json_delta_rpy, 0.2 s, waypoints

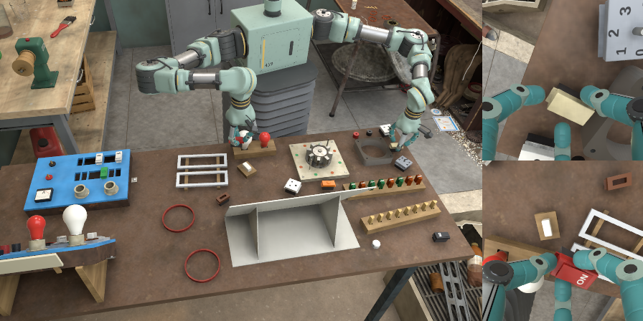R 391 -289 999, 0 0 -100, -45 -89 0, 20, tips 0 -15 146, 18 11 146, -16 10 146. L 512 354 836, 0 0 -100, 65 -76 0, 42, tips 0 29 147, 25 -14 147, -25 -15 147. Base. Camera 1257 -666 1903, -62 27 -73, 40 92 1

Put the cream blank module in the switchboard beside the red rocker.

{"right": {"position": {"x": 0.2, "y": 0.5, "z": -0.1}, "rotation": {"roll": 0.3, "pitch": 0.1, "yaw": 0.2}, "grip": 0.04, "thumb": {"thumb_x": 0.0, "thumb_y": 7.6, "thumb_z": -3.3}, "index": {"index_x": -14.1, "index_y": -5.7, "index_z": -6.9}, "middle": {"middle_x": 15.7, "middle_y": -5.9, "middle_z": -7.2}}, "left": {"position": {"x": 0.0, "y": 0.1, "z": -0.2}, "grip": 0.21, "thumb": {"thumb_x": 0.0, "thumb_y": -7.2, "thumb_z": 0.0}, "index": {"index_x": -6.5, "index_y": 3.9, "index_z": 0.0}, "middle": {"middle_x": 6.0, "middle_y": 3.6, "middle_z": 0.1}}, "base": {"forward": 0.0, "left": -0.1, "turn_left": 0.0}}
